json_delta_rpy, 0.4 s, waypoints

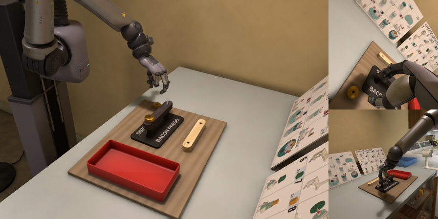R 451 -99 102, 1 0 -100, 91 -42 1, 39, tips 13 14 104, 20 65 105, 5 65 105, -8 34 55. Base. Camera 682 -906 559, -21 81 -54, 97 26 3

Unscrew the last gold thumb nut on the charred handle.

{"arm": {"position": {"x": 13.9, "y": -100.7, "z": 43.6}, "rotation": {"roll": -0.1, "pitch": 0.1, "yaw": -61.7}, "thumb": {"thumb_x": -0.2, "thumb_y": -0.1, "thumb_z": 0.0}, "index": {"index_x": 0.0, "index_y": 0.1, "index_z": 0.0}, "middle": {"middle_x": 0.0, "middle_y": -0.8, "middle_z": -0.1}, "ring": {"ring_x": 0.0, "ring_y": 0.0, "ring_z": 0.1}}, "base": {"forward": 0.0, "left": 0.1, "turn_left": 0.0}}
